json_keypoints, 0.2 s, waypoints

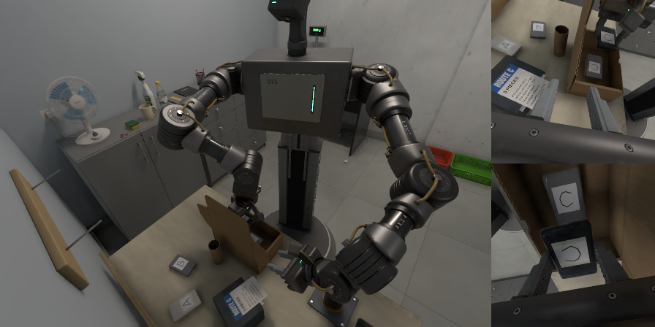R 412 -114 127, -9 -23 -97, 95 -33 -1, 57. L 568 72 192, -28 -77 -57, -94 33 0, 40. Base. Camera 907 176 831, -71 -35 -62, -37 92 -10
{"right": {"points": [422.8, -86.2, 243.7, 375.7, -101.4, 127.7, 448.9, -126.5, 127.1]}, "left": {"points": [600.7, 164.4, 260.6, 539.2, 81.9, 191.9, 596.1, 61.7, 191.7]}, "base": [0.0, 0.0, 0.000]}

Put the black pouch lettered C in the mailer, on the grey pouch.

{"right": {"points": [434.9, -56.9, 233.7, 391.0, -72.0, 117.1, 460.2, -96.6, 117.4]}, "left": {"points": [600.7, 164.3, 260.6, 539.1, 81.8, 192.0, 596.0, 61.5, 191.8]}}
